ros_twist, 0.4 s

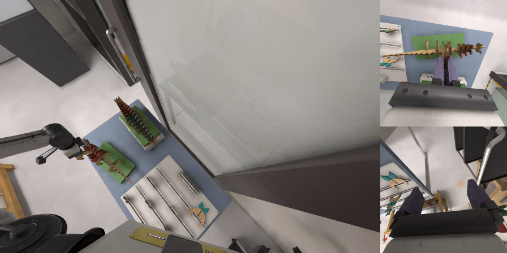R -23 -370 244, -30 7 -95, -62 -77 14, 94. L 209 587 304, -25 15 -96, 59 81 -3, 6. Camera 215 13 980, 36 9 -93, 24 -97 0

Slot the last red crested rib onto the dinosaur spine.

right_twist: {linear: {x: 0.000, y: 0.000, z: 0.000}, angular: {x: 0.00, y: 0.00, z: 0.00}}
right_gripper: {position: 0.094}
left_twist: {linear: {x: 0.067, y: 0.091, z: -0.085}, angular: {x: 0.07, y: 0.02, z: 0.54}}
left_gripper: {position: 0.000}
